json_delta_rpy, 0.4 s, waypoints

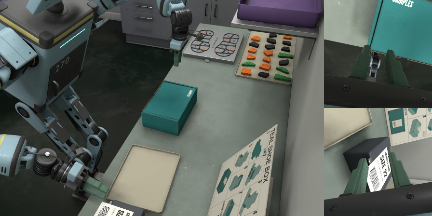R 548 -461 907, 90 10 -42, 41 3 91, 35. L 548 194 1018, -7 0 -100, 6 -100 0, 26. Base. Camera 978 -895 1751, -32 69 -65, 91 40 -3

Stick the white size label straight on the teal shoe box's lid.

{"right": {"position": {"x": 0.0, "y": 0.8, "z": 0.3}}, "left": {"position": {"x": 0.1, "y": 1.3, "z": -0.2}}, "base": {"forward": -13.1, "left": -38.8, "turn_left": -2.3}}
